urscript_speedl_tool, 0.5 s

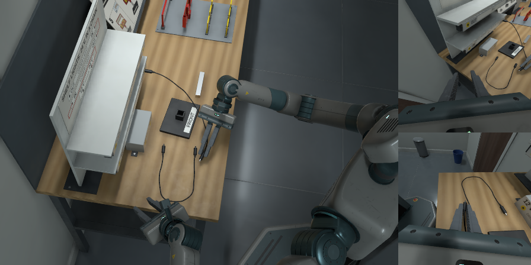R 92 1507 811, -31 67 -67, -91 0 41, 12. L -101 1345 531, -48 64 59, 77 0 63, 38. Base. Camera 2371, 4 86 51, 100 -5 0

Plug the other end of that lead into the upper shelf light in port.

speedl(in_tool([0.032, 0.133, -0.167, -0.52, 0.02, 0.46]), a=5) # right
rq_move(255) # right
speedl(in_tool([0.000, 0.000, 0.000, 0.00, 0.00, 0.00]), a=5) # left
rq_move(179) # left
set_base([0.000, 0.000, 0.000])
